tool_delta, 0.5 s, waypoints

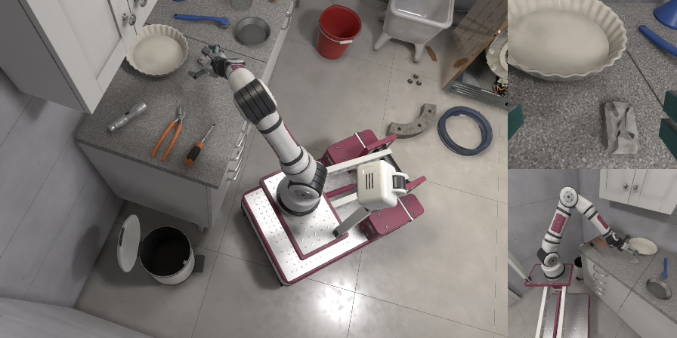R -96 1296 981, -53 61 59, 62 -19 76, 120. Camera 2264, 8 92 38, 100 -9 0

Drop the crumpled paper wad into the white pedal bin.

R482554514496501504500
